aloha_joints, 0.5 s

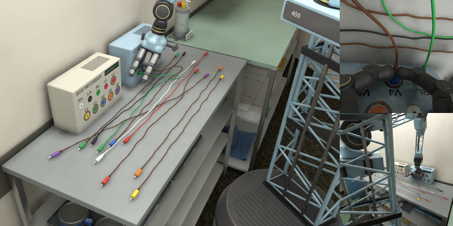R joints 72 66 14 101 -33 8 -74, 430 -564 49, 20 -7 -98, 75 65 11, 3, tips 0 -16 158, 30 124 158, 0 10 160, -30 128 154. Torso joints 755. Base. Camera 1052 678 790, -42 -70 -57, -87 49 4
[1.249, 1.145, 0.252, 1.755, -0.577, 0.131, -1.294, 0.02, 0.000, -0.016, 0.158, 0.030, 0.124, 0.158, 0.000, 0.010, 0.160, -0.030, 0.128, 0.154, 0.755, 0.000, 0.000, 0.000]

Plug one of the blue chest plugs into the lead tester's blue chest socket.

[1.253, 1.132, 0.260, 1.763, -0.579, 0.144, -1.300, 0.06, 0.000, -0.020, 0.158, 0.030, 0.123, 0.158, 0.000, 0.015, 0.160, -0.030, 0.127, 0.154, 0.755, 0.000, 0.000, 0.000]
